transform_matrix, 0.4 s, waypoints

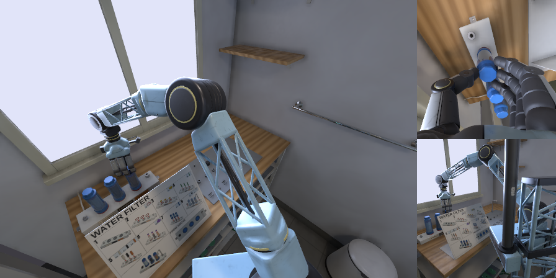R 581 550 1018, -9 -2 -100, -94 -32 9, 34, tips 0 -27 175, 30 23 177, 0 31 178, -30 23 177. Base. Camera 25 195 1637, 76 -8 -64, -10 -99 0
matrix: 0.317 -0.944 -0.085 0.581 -0.948 -0.317 -0.020 0.550 -0.008 0.087 -0.996 1.018; gripper: 0.034; thumb: 0.000 -0.027 0.175; index: 0.030 0.023 0.177; middle: 0.000 0.031 0.178; ring: -0.030 0.023 0.177
base: 0.000 0.000 0.000

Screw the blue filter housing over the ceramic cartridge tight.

matrix: -0.449 -0.891 -0.072 0.580 -0.894 0.447 0.042 0.548 -0.005 0.083 -0.997 1.019; gripper: 0.019; thumb: 0.000 -0.019 0.172; index: 0.030 0.021 0.177; middle: 0.000 0.019 0.176; ring: -0.030 0.021 0.177
